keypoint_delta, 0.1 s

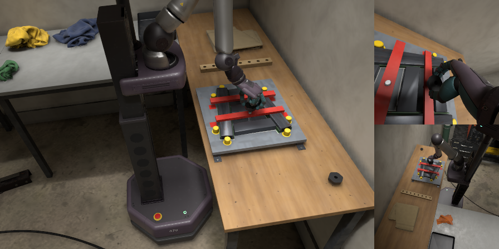R 221 838 968, 0 100 -1, 96 0 -29, 43, tips 15 19 124, 24 76 125, 6 77 125, -10 43 56, -22 42 51. Base. Camera 1804, -4 70 72, 100 6 0

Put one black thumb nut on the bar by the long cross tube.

R500503499514501498486501507t501517497i499491499m500491498r500500500l501499500 B500500500
